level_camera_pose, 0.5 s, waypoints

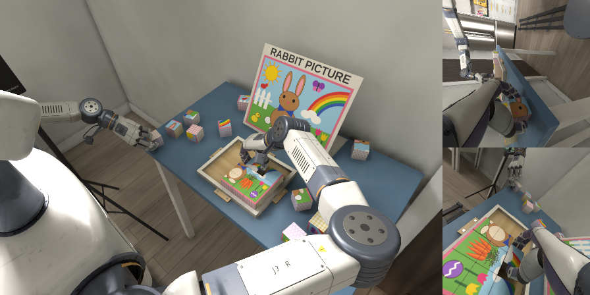R 39 687 553, 1 100 0, -73 0 68, 40, tips 15 19 124, 24 74 125, 6 74 125, -10 43 56, -22 41 51. L -331 711 713, 55 72 42, -61 0 79, 49, tips 15 -14 124, 24 -79 125, 6 -78 125, -10 -40 66, -21 -39 60. Base. Camera 1588, -7 73 68, 100 10 0
R510672388501600500427500568040t500500500i500500500m500500500r500500500l500500500 L417678428555572542439500579049t500500500i500500500m500500500r500500500l500500500 B500500500

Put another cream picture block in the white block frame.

R510672388501600500427500568056t500493500i500508500m500508500r500499504l501499504 L417678428555572542439500579028t500490499i500507500m500507499r500499499l500500499
